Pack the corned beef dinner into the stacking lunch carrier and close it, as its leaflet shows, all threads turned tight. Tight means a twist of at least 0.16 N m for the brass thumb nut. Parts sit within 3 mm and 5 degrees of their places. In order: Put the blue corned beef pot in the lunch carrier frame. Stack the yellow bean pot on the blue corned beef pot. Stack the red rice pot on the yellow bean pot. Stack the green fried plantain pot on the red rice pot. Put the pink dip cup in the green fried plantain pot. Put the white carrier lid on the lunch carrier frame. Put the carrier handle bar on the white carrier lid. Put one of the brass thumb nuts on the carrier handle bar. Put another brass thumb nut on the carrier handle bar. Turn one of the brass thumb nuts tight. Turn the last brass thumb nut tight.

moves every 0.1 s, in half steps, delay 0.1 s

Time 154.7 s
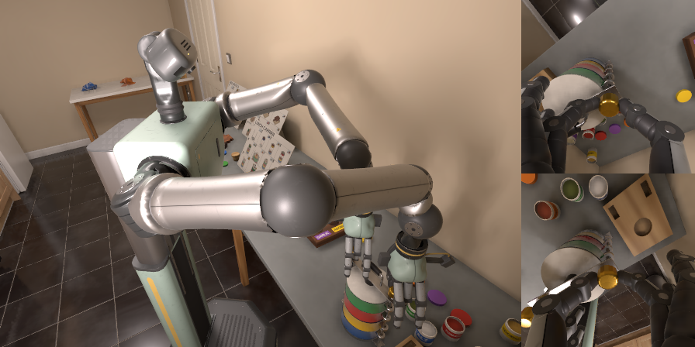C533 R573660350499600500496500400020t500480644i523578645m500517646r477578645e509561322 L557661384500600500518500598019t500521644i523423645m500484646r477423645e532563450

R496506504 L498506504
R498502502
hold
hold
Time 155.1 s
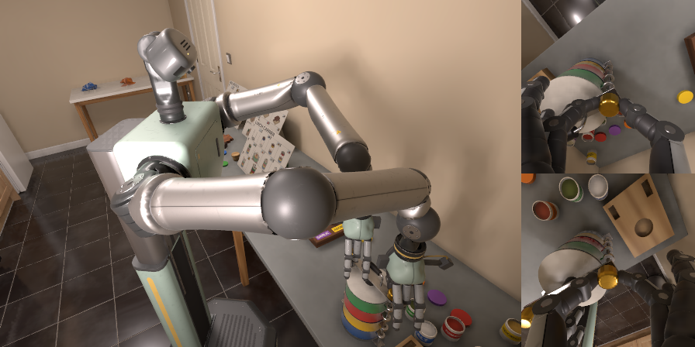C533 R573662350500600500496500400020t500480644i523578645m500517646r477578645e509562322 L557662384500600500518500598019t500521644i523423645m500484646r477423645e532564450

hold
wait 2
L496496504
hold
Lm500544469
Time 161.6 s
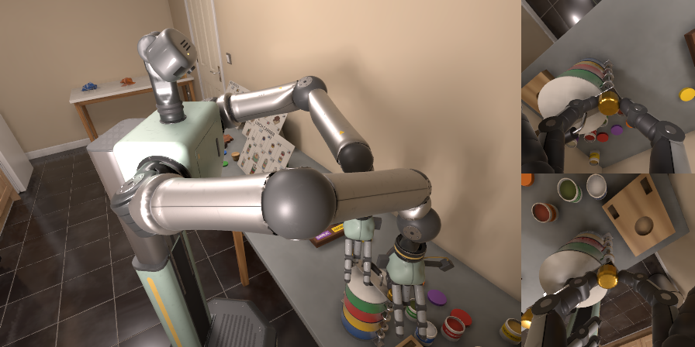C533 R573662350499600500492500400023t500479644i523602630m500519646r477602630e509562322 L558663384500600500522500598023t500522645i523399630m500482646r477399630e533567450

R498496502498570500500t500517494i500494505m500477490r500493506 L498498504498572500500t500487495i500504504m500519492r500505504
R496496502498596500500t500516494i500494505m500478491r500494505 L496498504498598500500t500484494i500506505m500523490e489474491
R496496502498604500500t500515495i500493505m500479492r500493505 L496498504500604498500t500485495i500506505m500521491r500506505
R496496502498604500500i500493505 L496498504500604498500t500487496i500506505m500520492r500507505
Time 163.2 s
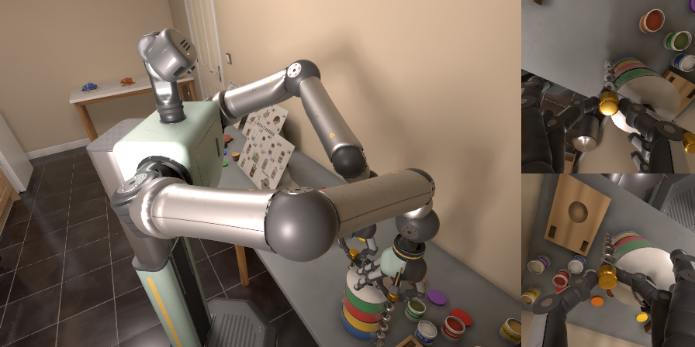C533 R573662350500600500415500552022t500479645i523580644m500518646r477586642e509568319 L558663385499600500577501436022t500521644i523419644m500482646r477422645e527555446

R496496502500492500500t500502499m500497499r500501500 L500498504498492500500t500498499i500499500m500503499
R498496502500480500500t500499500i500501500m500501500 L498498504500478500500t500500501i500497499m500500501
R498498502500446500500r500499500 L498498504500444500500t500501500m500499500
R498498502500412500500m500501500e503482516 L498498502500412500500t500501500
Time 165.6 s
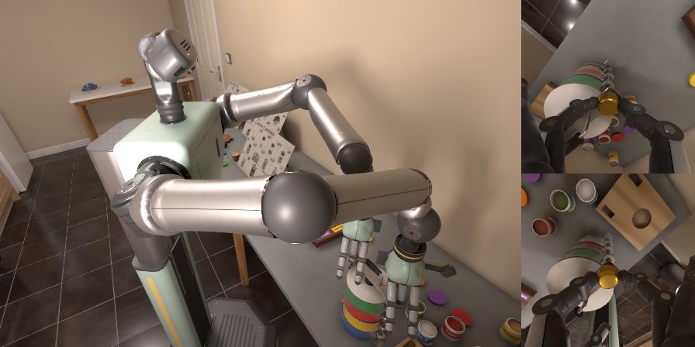C533 R573662350499600501456500410022t500479645i523598634m500519646r477600631e509564320 L558663385499600500557500582021t500520644i523406636m500482646r477404635e532565450

R496498502498604500500t500515494i500494504m500477490r500494505 L496496504498604500500t500485495i500507504m500523491r500507505
R496496504498606500500i500494504m500478492r500494505 L496498504498604498500t500486495i500506504m500522491r500507504
R498498504498604500500t500513495i500493504m500480492r500493505e506508504 L498498504500604498500i500507504m500521491r500507504e481472482
R498498504500606500500i500493504m500481493r500493505 L498496504500606500500t500487495i500507504m500519492r500507504
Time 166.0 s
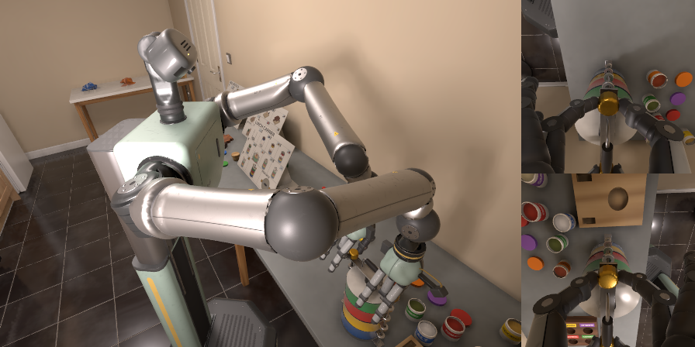C533 R573662350500600500405500468021t500480644i523591638m500519646r477593637e509568319 L558663385500600500598500518021t500520644i523414641m500482646r477413640e529558448

R496496504500606500500t500511496i500493504m500482493e505500508 L498496506500606500500t500488496i500504502m500518493r500507504e493490491
R498498504500604502500i500493504m500483494r500496503 L498498506500604498500i500503502r500506503e502504500
R498498504500596502500t500510497i500493504m500484494e505498510 L498498506498596498500t500489496i500503501m500517493r500504502e502504498
R498496504500558500500i500494503r500499500 L498498504500558500500i500502501m500516494r500503501
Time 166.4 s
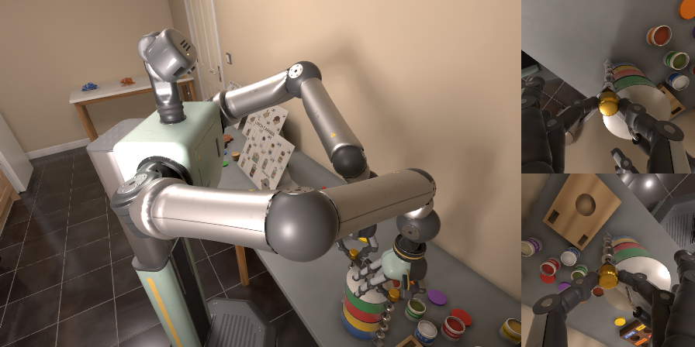C533 R573662350499600501411499545022t500480644i523582643m500519646r477588641e509568319 L558663385500600500582500443021t500521644i523419644m500482646r477420644e528556447

R498496504498520500500r500501499 L498498504500520500500r500503501
Rm500485495 Li500502500
Li500501500
hold
Rt500509497i500499500m500486495
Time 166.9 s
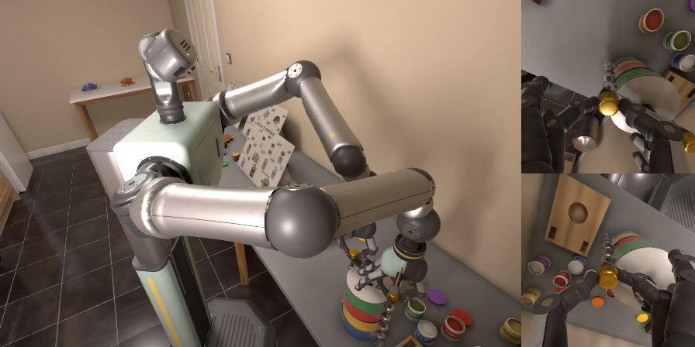C533 R573662350499600500415499552022t500479645i523579645m500519646r477584643e510567319 L558663385500600500577500436021t500521644i523422645m500482646r477423645e527556447

R498498504500496498500t500505499m500493498r500502499 L498498504500494500500t500495498i500501500m500508497
R498498504500488498500t500499500i500501500m500499500r500501500 L498498504500488500500t500501500m500501500
R498498502500464500500i500501500m500501500 L498498504500464500500m500499500
R498498502500428500500 L498498504500428500500i500499500
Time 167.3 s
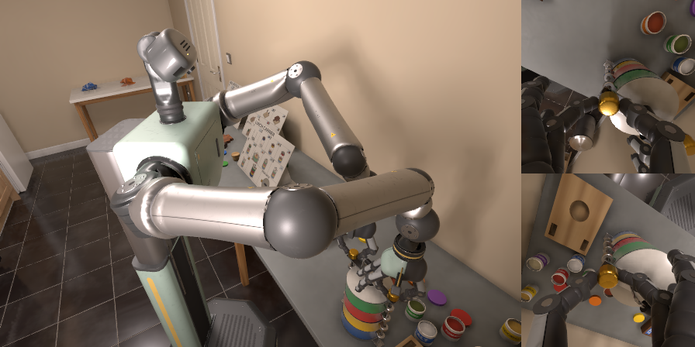C533 R573662350500600500409500541025t500478645i523579645m500520647r477585643e509567319 L558663385500600500585500447024t500523645i523423645m500481646r477423645e528557448

R498498502500402500500t500499500m500501500r500499500e501478516 L498498502500402500500t500500499i500499500m500499500
R496498502500396500500i500501499m500501500r500501500 L498498502500396500500t500501500m500499500
R496496502500396500500t500498500i500504498m500502500r500502499e501490510 L498498502500398500500
R498498502502394500500t500499500r500501500 L498498500500394500500
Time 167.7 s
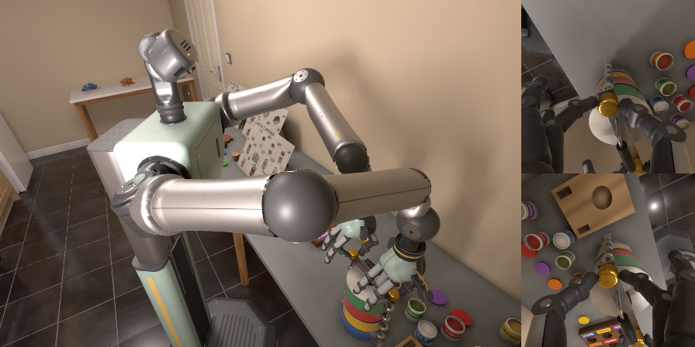C533 R573662350500600500403499476027t500477645i523579645m500521647r477585643e509563321 L558663385500600500600500510026t500523644i523422645m500479646r477423645e531562450

R498498502502396500500i500506497r500504497e504504504 L498498500500394502500t500499500
R498498502500396498500i500512493r500508494e504508500 L498498502500396502500t500499500i500496498m500499500r500495498e508522503
R498500502500396498500t500499500i500513491r500509493e504506502 L498500504500396500500t500500501i500492496r500492496e502508498
R498496502500394500500i500513491r500515488e504502506 L498498504500394500500t500501500i500491495r500490495e498498496
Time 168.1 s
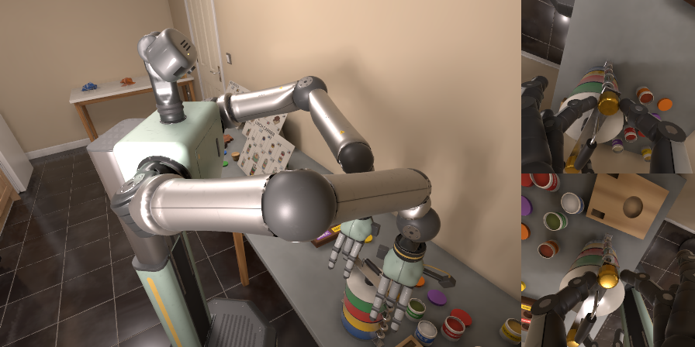C533 R573662350500600500458500409029t500476645i523591638m500523647r477588641e509562321 L558663385499600500555500584027t500523645i523418643m500479646r477419643e533568451

R498496502500418500500i500510492r500513490 L498498504500418500500i500492495r500492495
R498498504500462500500i500507495r500511491e504508502 L498498502500462500500i500490494r500490494
Ri500504497r500506495 Li500488492m500499500r500489493
R498498502500500500500i500502498r500506494 Li500489492r500490493
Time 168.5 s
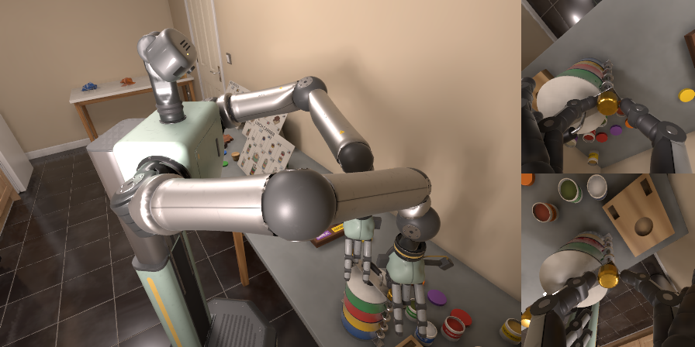C533 R573662350499600500494500400030t500476645i523601630m500523647r477597634e509563322 L558663385500600500520500598028t500524645i523408637m500478646r477408638e533568451

Rr500504496 Li500492494r500493494
Rt500504500m500496500r500504496 Lt500497500i500494495m500503500r500495496
R498498502500502500500t500504499i500502498m500494498 L496498504500502500500i500498498m500505499
R498498502500506500500t500513496i500501499m500480493r500502498 L498498504500506500500t500487496i500502502m500520493r500498498
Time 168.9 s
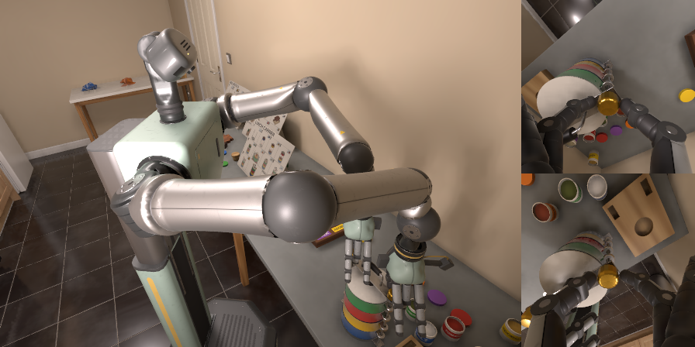C533 R573662350499600500494500400025t500478645i523598633m500520646r477598633e509563321 L558663385499600500520500598026t500523645i523399630m500479646r477401632e533568451

R498498502500512500500t500501500i500504496m500499500r500505496 L498498502500512500500t500499500i500499499m500501500r500497497
R498498502500534500500t500507498i500503498m500490497r500503497 L498498502500534500500t500492497i500499499m500513495r500499499
R498498502500572500500t500513496i500500499m500481493r500500499 L498498504498572498500t500484494i500502501m500524489r500501500
R496498502498598500500t500516494i500496503m500477490r500496503 L498498504498596498500t500481492i500505504m500528487r500504503e489472491
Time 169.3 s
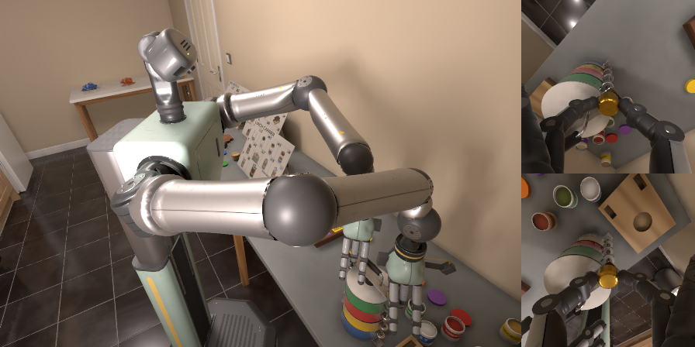C533 R573662350500600501465500406022t500479645i523599633m500518646r477597634e509565320 L558663385500600500548500588021t500521644i523402633m500482645r477403634e533566451

R496498504498604500500t500515495i500494505m500479492r500495504 L498496504500604500500t500484494i500506505m500524490r500505504
R498498504500604500500t500513496i500493505m500482493r500496503e506516502 L498496504500604500500t500484494i500504503m500525489r500504503
R498498502500606500500t500511496i500493505m500484494e506506506 L498496504500606498500i500503502m500524490
R498498504498604500500t500510497i500494504m500485495r500498501e506506506 L498496504500606498500t500485494m500523490r500502501
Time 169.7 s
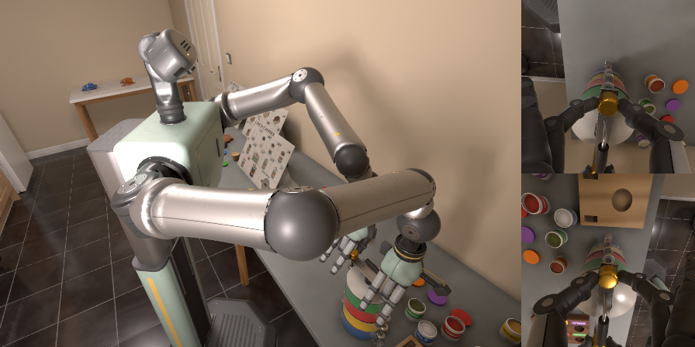C533 R573662350500600500408500460021t500480645i523591638m500519646r477591639e509568319 L558663385500600500596500527021t500520644i523409639m500482646r477409639e529559448

R498498504498604500500t500509497i500493504m500486495e506504506 L498498504500604500500t500486495i500502501m500522491e489484489
R498498504500606500500t500508498m500487496r500498501e504502506 L498498504500606500500i500503502r500501501e496496496
R498498504500604502500t500507498m500488496r500496502e504502506 L498496504498604500500i500503502m500521492r500504502e500500498
R498498504500582502500i500496502m500489496r500495503 L498496504498580500500t500486495i500504502e500502498
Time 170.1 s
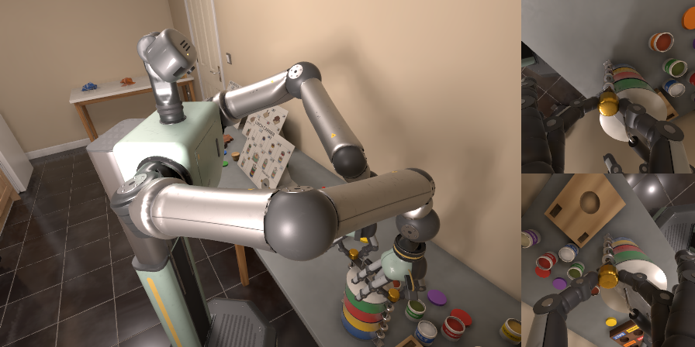C533 R573662350500600500407500537022t500479645i523584642m500519646r477588640e509568319 L558663385499600500587501450021t500521644i523412641m500482646r477412640e528556447

R498498504500538500500t500506498i500496502m500490497r500495503 L498498504500538498500i500502501m500520492
Ri500496502r500496502 Lt500489496i500502501m500516494r500504502
Ri500497501m500491497 Lt500494498i500503502m500509497r500505502
R498498504500500500500t500505498 Lt500496499i500503501m500506498
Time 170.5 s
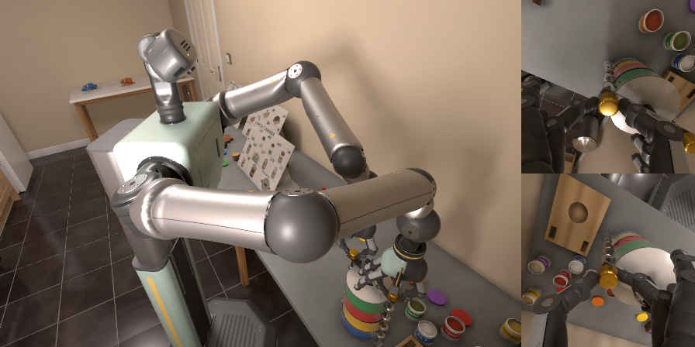C533 R573662350500600500415499552022t500479645i523580644m500519647r477582643e509569318 L558663385500600500577500436022t500521644i523415642m500482646r477418643e527556447

Rr500499500 Li500501500r500503501
Ri500501500r500499500 Lt500495499m500507498
R498498502500496500500t500503499m500496499 L498498504500496500500t500497499i500499500m500504499
R498498502500488500500t500501500i500499500m500500501r500501500 L498498504500488500500t500499500m500501500r500499500
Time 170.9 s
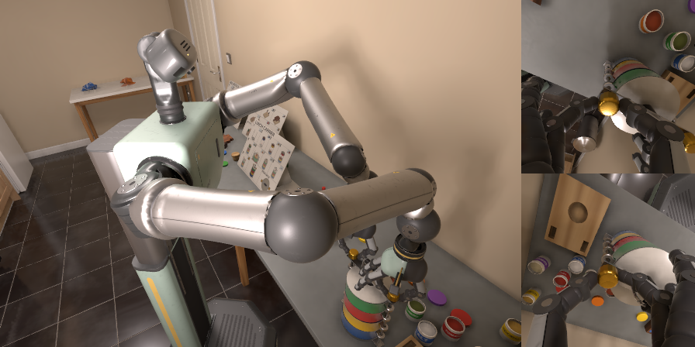C533 R573662350499600501415499552023t500479645i523580644m500519646r477581644e509569319 L558663385500600500577500436023t500522645i523417643m500482646r477421644e527556447

R498498504500464500500t500499500i500499500m500501500 L498498504500464500500t500500499m500499500
R498498504500428498500 L498498502498428500500t500501500
R498498502500404498500t500499500m500501499e501478514 L498498502498404502500m500499500
R496498502500394498500t500499500 L498498502500394502500t500501500
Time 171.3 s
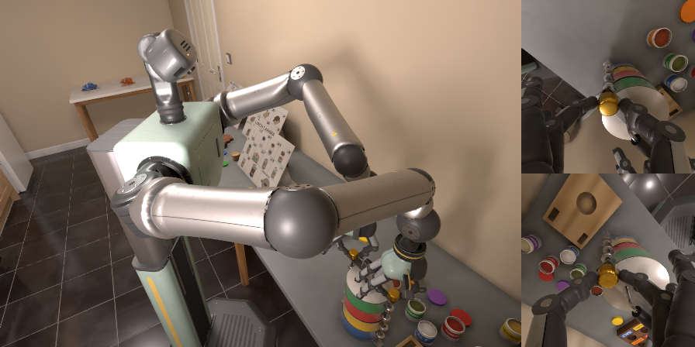C533 R573662350500600501400500505026t500477645i523579644m500521647r477582644e509566320 L558663385500600499598500481026t500523645i523417643m500480646r477419644e530560450

R498498502500396498500t500498500m500502500 L496498502500396500500
R498498502500396500500e503492512 L498500502500396500500
R498496500500396500500i500506497r500505497 L498500502500396502500
R498498500500396500500i500512493r500512493e504502504 L498498502500396502500e502514494
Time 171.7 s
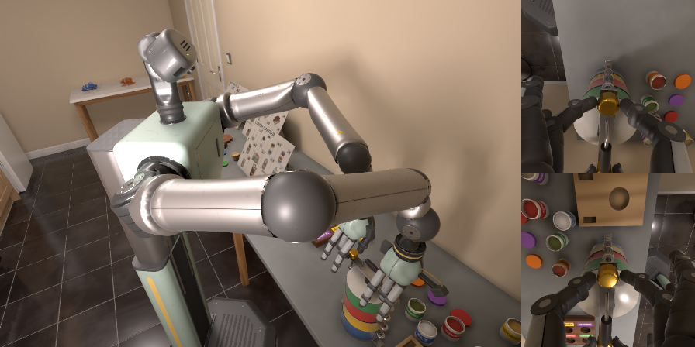C533 R573662350499600500426500433029t500476645i523580644m500522647r477583643e509562322 L558663385499600499583501556027t500524645i523417643m500479646r477419644e533567451

R498498504500394498500i500514492r500513492 L498498502502396500500e499504492
R496498502500396498500i500513492r500511492e504506504 L498498502502396500500e498502494
R498496502500422500500i500510493r500506495 L498498502500420500500
R498500502500462500500i500509493r500504497 L500498504500462500500i500493496m500499500r500492495
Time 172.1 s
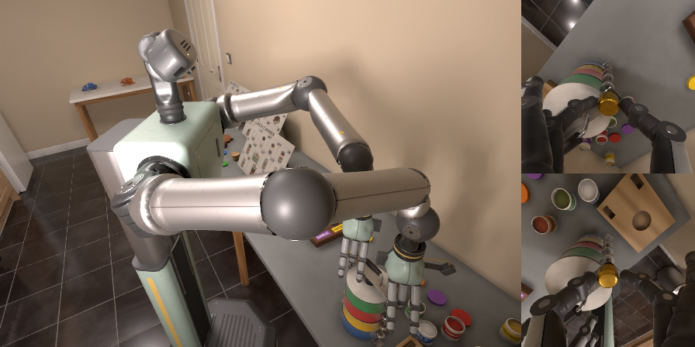C533 R573662349500600500489500401029t500476645i523596634m500522647r477595636e509562322 L558663385500600500524500597027t500524645i523417643m500479646r477419644e533568451

R500498504500490500500 L500498504i500492495r500490494
Rr500505496 Li500493495r500491495
Li500496497r500495497
R496498502t500504500i500501499m500497500r500505496 L496498502t500497500i500487489m500503500r500487490
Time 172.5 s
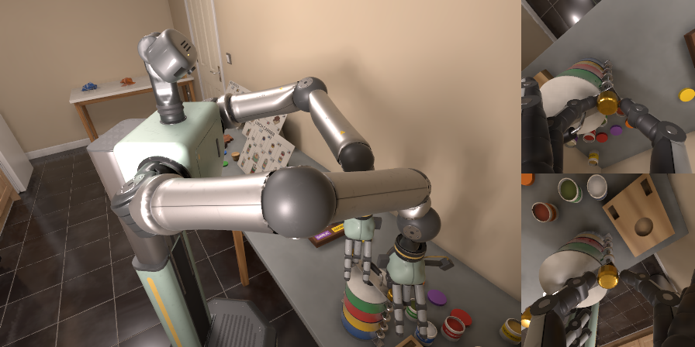C533 R573662350499600500494500400029t500476645i523602630m500522647r477599632e509562322 L558663385499600500521500598028t500524645i523411640m500478647r477409638e533568451

R496498502500502500500t500504499i500499500m500494498r500503497 Lm500505499
R496496502500506500500t500513496i500497503m500481493r500500499 L496498504500506500500t500489497i500491493m500518494r500495496
R498498502500512500500t500499500i500501499m500498500r500502498 L498498504500512500500t500481493i500498499m500529487r500505504
R498498504500536500500t500506498i500500501m500494498r500503498 L498498504498534500500t500483493i500503502m500526488
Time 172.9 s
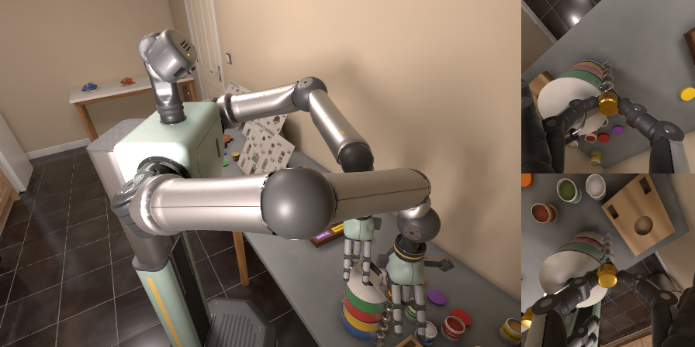C533 R573662350499600500489500401023t500478645i523602630m500518646r477598633e509562322 L558663385499600500525500597021t500521644i523403634m500482646r477402632e533568451

R496496504500572500500t500512496i500497503m500484494r500501499 L498498504498570498500t500485494i500506504m500524490r500506505e492480493
R496498504498596500500t500518493i500494505m500476489r500496503 L498498504500596498500t500487495i500507505m500520492r500507504
R498498502498602500500t500516494i500494505m500477490r500494505 L498498504500604500500t500489496i500507504m500518493r500507504
R498496502500604500500i500494505m500478491r500494505 L498498504500604500500i500507504m500517494r500507504
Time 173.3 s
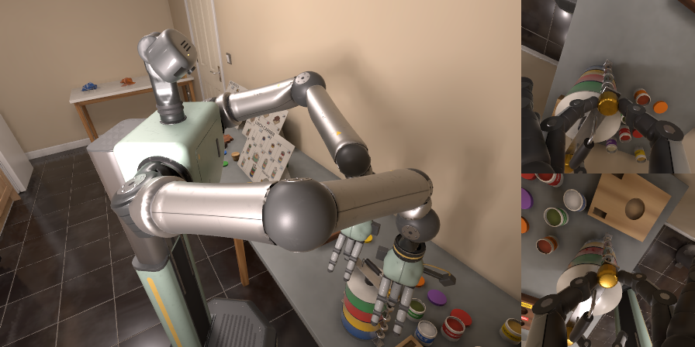C533 R573662350500600500439500421021t500479644i523597634m500518645r477597634e509565320 L558663385500600500572500570021t500520644i523409638m500482646r477410638e532564450

R498498504500606500500t500515495i500494505m500479492r500493505e506512502 L498498504500604498500t500490497i500506504m500516494r500507504e483472485
R498498502498604500500t500514495i500495504m500480492 L498498504500604498500i500507504r500506504
R498496504498606502500i500496503m500481492e505502508 L498498504500606500500t500491497m500515494r500506503
R498498502500604502500t500513496m500481493r500496503e506500506 L498498504500604500500i500502501m500514495r500506503e493492491
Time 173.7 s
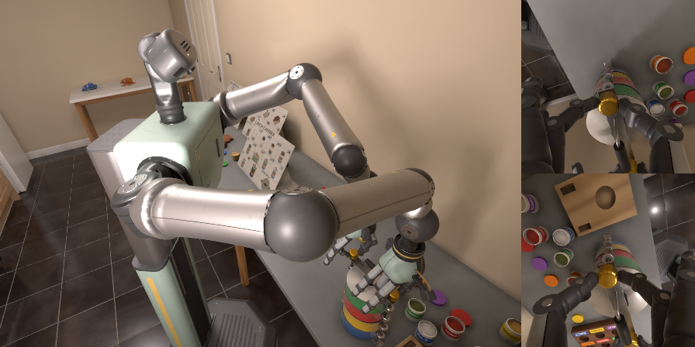C533 R573662350500600500401500489021t500479644i523590639m500518646r477590639e509568319 L558663385500600500600500497022t500521644i523417643m500482646r477417643e528558448

R498498502500602500500t500512496m500482493r500495503e504498506 L498498504498604500500t500491497i500501500e502504500
R498496504498582500500m500483494r500497502 L498500504498580500500i500501500m500513495
R498498504498540500500t500511496m500484494r500500499 L498498504500540498500
R498498502500510500500t500510496r500499500 Lt500492498i500503501m500513496
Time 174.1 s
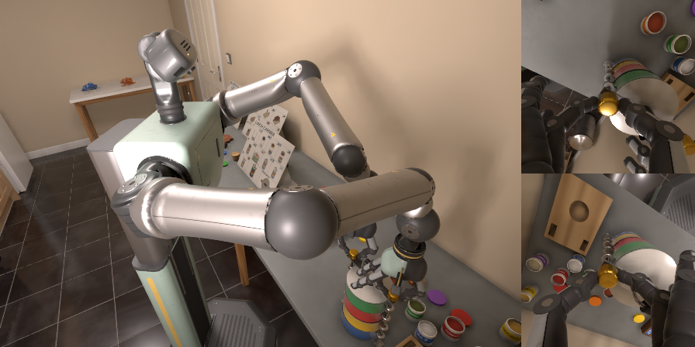C533 R573662350500600500415500552021t500480644i523589640m500518646r477586642e510568319 L558663385500600500577500436022t500521645i523420644m500482646r477422645e527555447

Rt500510497m500485495 L498498502500500500500
Rr500495503
Rt500509497 L498500504
Rm500486495r500496502 Lm500511496
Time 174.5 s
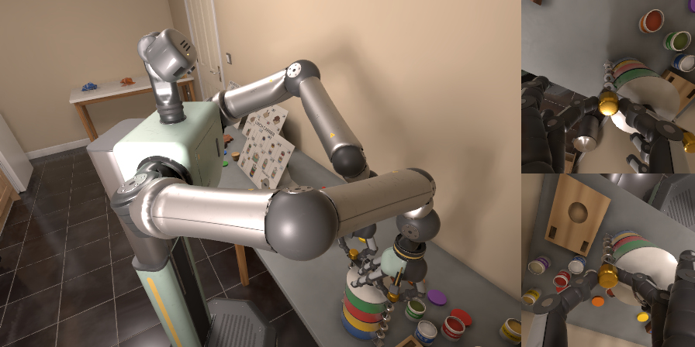C533 R573662350500600500415500553022t500479645i523589640m500519646r477583643e510568319 L558663385500600500577500436022t500521645i523422645m500482646r477422645e527555447

R496498502500498500500t500507498m500489497r500499500 Lt500494498m500508497
R496498502500492500500t500502499m500496499r500501499 L498498504500492500500t500498499m500503499
R498498502500480500500t500499500m500501500r500503499 L498498502500478500500t500501500m500499500
R498498502500446500500r500502499e503488512 L498500502500446500500
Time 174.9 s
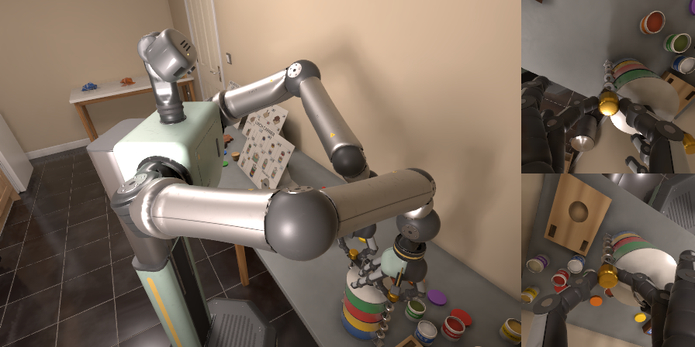C533 R573662350499600500411499546024t500478645i523589640m500519646r477582643e509568319 L558663385500600500582500442024t500522645i523422645m500481646r477422645e527556447

R496498502500412498500t500499500m500501500 L498498502500414500500t500501500m500499500
R498496504500398498500t500499500 L498498502500398500500t500501500
R498498504500394500500t500499500m500501500 L496498502500394500500t500502500m500498500
R498498502500396500500t500499500 L498498502500396500500t500502500
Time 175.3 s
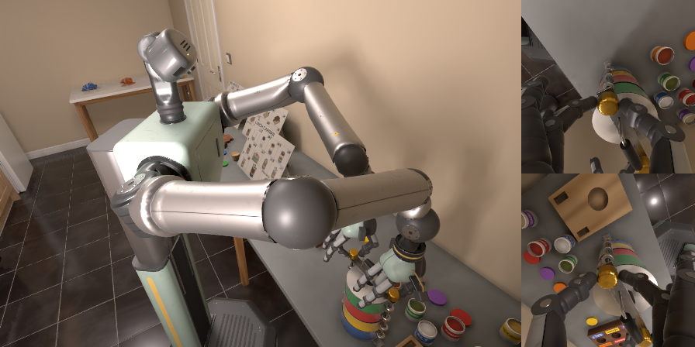C533 R573662350500600500401500486026t500477645i523589640m500521646r477583643e509565320 L558663385500600500600500501026t500523645i523422645m500479647r477422645e530560449

R498498500502396498500e502496506 L498498502500396500500m500499500
R498496502502396498500e504506502 L498498502500396502500i500490495m500499500r500490495
R498498502500396500500i500504497m500501500r500506497 L498498502500396502500i500483491r500486492e506518502
R498498502500394500500i500506495r500512492e506502506 L498500502500394500500i500484490r500486492e500508498
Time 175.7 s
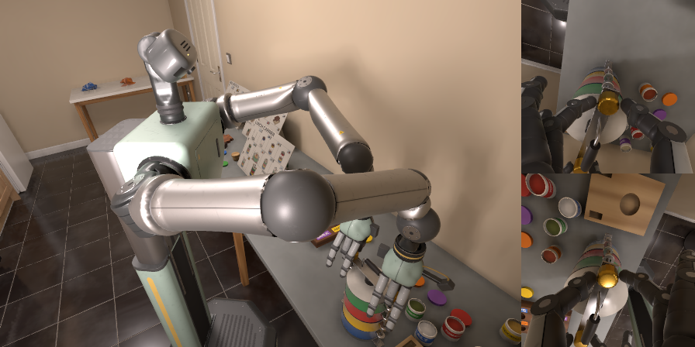C533 R573662350499600500449500414028t500476645i523590640m500521647r477584642e509562322 L558663385499600500562501578030t500525645i523413641m500478647r477414641e533568451

R498498502500402498500i500505496r500513492e504508502 L498498504500402500500i500487491r500487491e498500494
R498498502500440498500r500510493 L496498502500440500500i500491493r500489492
R498496502500480500500t500499500i500511492m500501500r500508494 L498498502500480500500i500493494r500491493
hold
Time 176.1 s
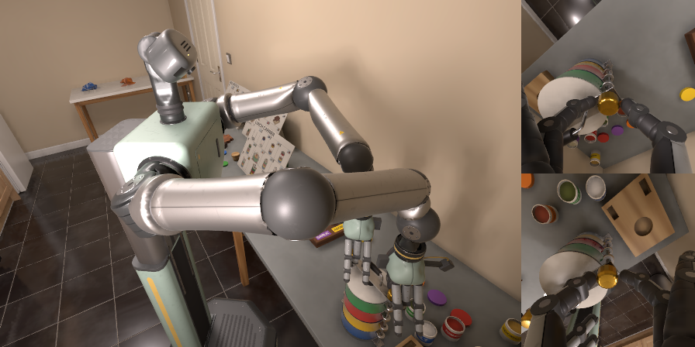C533 R573662350500600500493500400028t500476645i523591639m500522647r477597634e509562321 L558663384499600500521500598030t500525645i523400631m500478647r477401632e533568451

Ri500509493r500503497 Li500498498
Rr500502498 Li500498498
Ri500503497r500502498
Rt500504500i500503498m500496500r500502498 Lt500496500i500497497m500504500
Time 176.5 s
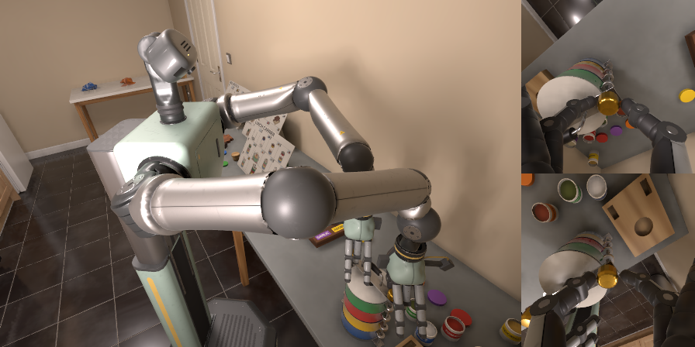C533 R573662350500600500494500400030t500475645i523601631m500523647r477601630e509562322 L558663385499600500520500598030t500525645i523401633m500478647r477398630e533568451

R496498502500502500500t500504499m500494498r500501499 L498498502500502500500t500496499m500505499
R496498502500506500500t500514496i500498502m500480493r500497503 L498498504500506500500t500487496i500498498m500519493r500502502
R498498502500512500500t500522490i500494505m500468484r500494505 L498498504500512498500t500499500i500496496m500502500r500500499
R498498502500534500500t500518493i500492506m500475489 L498498504500534498500t500493498i500497498m500511497r500501501e494486494
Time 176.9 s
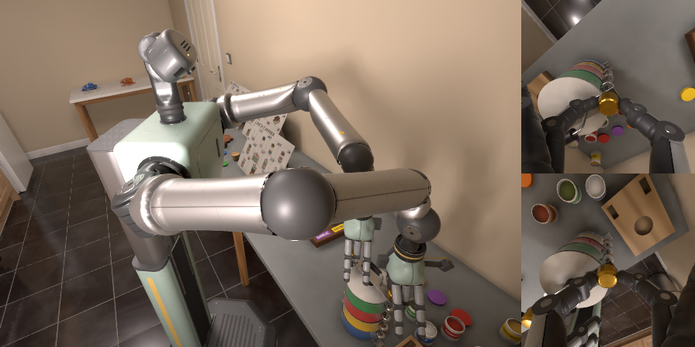C533 R573662350499600500489500401021t500479644i523600632m500517645r477600632e509562321 L558663385500600500525500597023t500522644i523402633m500481646r477398630e533567451

R496498504498570500500i500493506r500494505 L496498504500572500500t500487496i500501500m500520492r500504503
R496498502498596500500t500516494i500493505m500478491r500494505 L496498504500596500500t500485495i500504503m500524490r500506505
R498498502500604500500i500493504r500493505 L496498504500602500500t500487495i500506505m500521491r500507505
R498496502500606500500t500515495i500493504m500479492 L496498504500606500500t500489496i500507505m500518493r500506505e483472485
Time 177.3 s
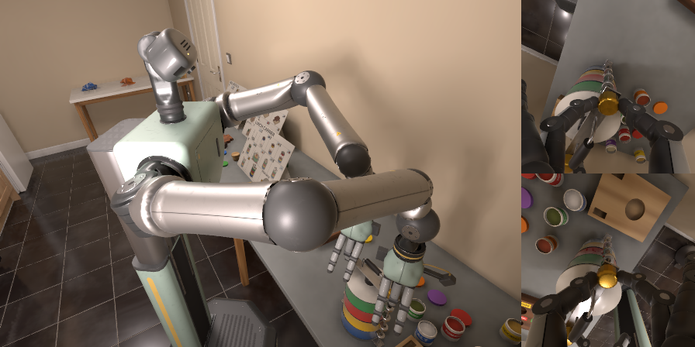C533 R573662350500600500431500427021t500479644i523590639m500517645r477592638e509567319 L558663385500600500578500563021t500520644i523405635m500482646r477405635e531562449

R498498502500604500500i500493504e506510504 L496498504498606500500t500491497i500507505m500515494r500507505
R498498502498604500500i500493504m500479492r500496503 L496498504498604500500t500492497i500506504m500514495r500507504
R498498504498606502500t500514495i500493504m500480492r500495503e505502508 L496498506500606498500t500492498i500506504m500513496r500504503e493490491
R498498502500606502500t500513496m500482493r500497502 L498498506500604498500t500492498m500512496r500504502e500502498
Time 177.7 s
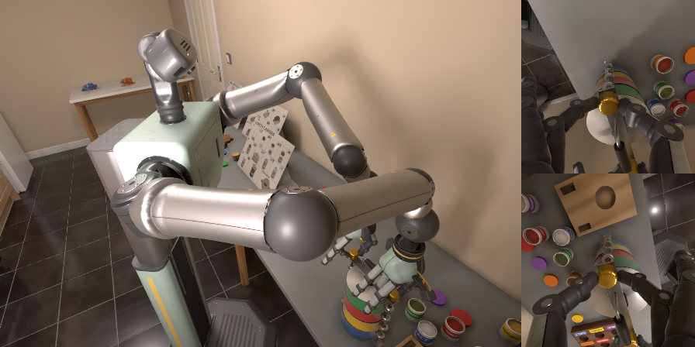C533 R573662350500600500401500489021t500479644i523583643m500518646r477588641e509568319 L558663385499600500600501497022t500521645i523412640m500482646r477412640e528557448

R498498502500604500500t500512496i500497501m500483493r500500499e504500506 L498498504500602500500r500504502e502504498
R498498502498580500500t500511496m500484494r500500499 L498498504500580500500t500492498i500501500m500510497r500502501e502508498
R496498502498538500500t500510497i500498500r500499501 L498498504500540500500t500493498m500509497r500503501
R496498502500510500500m500485495r500495503 Lm500508497r500503502
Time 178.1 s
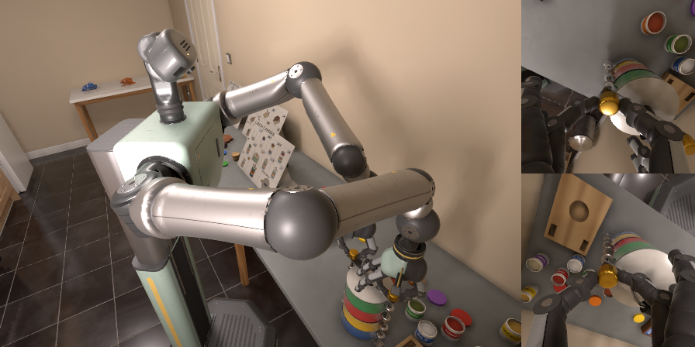C533 R573662350500600500415500552021t500479644i523578645m500518646r477586642e509568319 L558663385499600500577500436022t500522645i523416642m500482646r477416642e528557448

Rr500496502 Lt500494498i500502501r500503501
Rt500510497m500486495r500500499 Li500503501m500507498
R498498502500494500500t500505499m500493498r500503498 L498498504500496500500t500497499i500501501m500504499
R498498502500488500500t500500499m500499500r500502499 L498498504500488500500t500499500i500498499m500501500r500498499
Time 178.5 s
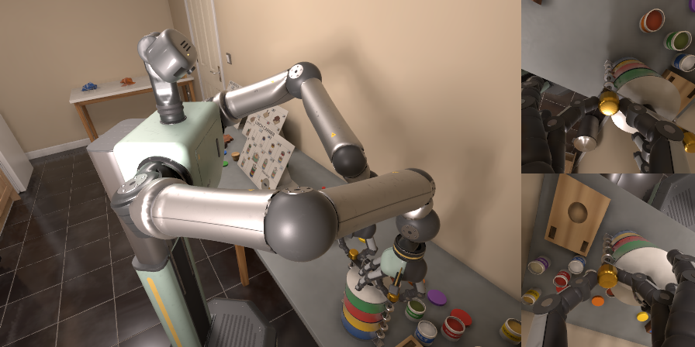C533 R573662350500600501414499551022t500479645i523577645m500518646r477583643e509568319 L558663385499600500578501437023t500522645i523418643m500482646r477419644e528557448

R498498502500464500500t500499500m500501500r500500501 L498500504500464500500t500501500i500498499m500499500
R496498502500426500500r500500501 L498500504500428500500
R498498504500404498500t500499500e501478514 L498498502500404500500t500501500m500499500
R498498506500398498500t500499500i500502499m500501500r500501499 L498498502500396500500t500501500m500499500
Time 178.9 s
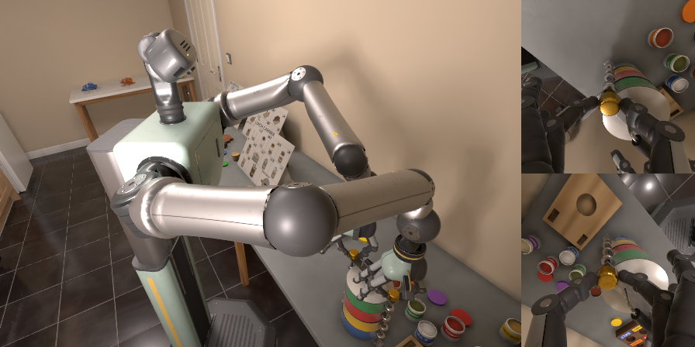C533 R573662350499600500400499506025t500477645i523577645m500520646r477585643e509565320 L558663385499600500598501480026t500524645i523416642m500480647r477417643e530561449

R498498502500394498500t500499500m500502500r500501499 L498498502500394500500t500502500m500498500
R498498502500394500500t500499500r500503498e503494510 L498498502500394500500
R498498500500396500500e504502506 L498498500500396500500t500500499i500496497m500498500r500496498e508524501
R498498502502396500500i500503499r500505497e504504504 L498498502500396502500i500489493r500488493e502510498
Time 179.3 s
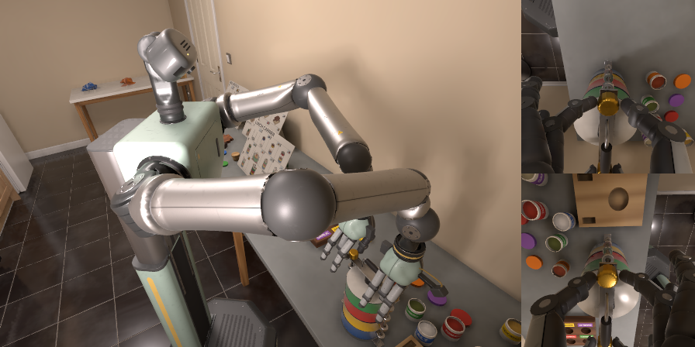C533 R573662350500600500426500433028t500476645i523579644m500522646r477583644e509562321 L558663385500600500582500557029t500525645i523415642m500478647r477416642e533567451

R498496502502396500500i500512494r500508495e504506502 L498498502500396500500i500487491r500487491e498504496
R498496502500396498500i500514493r500508495 L498498502500396500500i500489492r500489492e500506496
R498498502500420498500i500515491m500501500r500512491 L496498502500420500500i500492494r500496496
R498498504500460500500 L498498504500460500500i500494496r500496496
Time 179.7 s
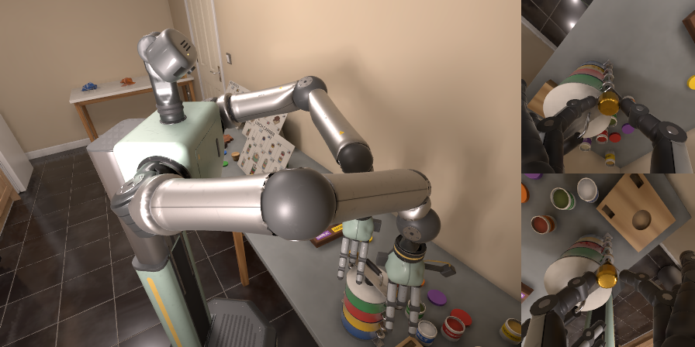C533 R573662349500600500490500401029t500476645i523594636m500522646r477591638e509561322 L558663385500600500524500597029t500524644i523401632m500478647r477405636e533568451

Rr500507494
Ri500503497r500506495 Li500499499
Ri500504497r500507495 Lr500495496
Rt500503500i500505496m500497500r500509492 L498498502500502500500t500498501m500504500r500491493
